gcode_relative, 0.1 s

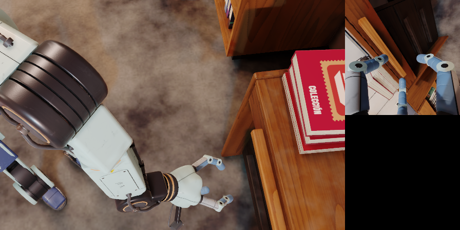R 548 179 83, 50 60 -62, -87 34 -37, 71, tips 0 -43 147, 38 22 146, -38 22 146. Camera 583 -58 1001, -23 32 -92, 79 61 1

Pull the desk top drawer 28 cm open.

G91 G1 X4.4 Y2.9 Z-3.1 A3.3 B-2.7 C-0.8 S71.7
